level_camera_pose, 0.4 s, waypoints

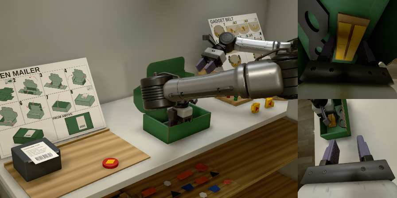R 252 471 1519, -64 56 -52, -62 3 79, 44. L 133 653 1286, 0 100 0, 63 0 -78, 55. Base. Camera 673, 1 38 93, 100 -2 0
R563618630436556448438503579044 L533663571500600500563500422055 B500500500

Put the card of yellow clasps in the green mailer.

L530652573500600500564500423070
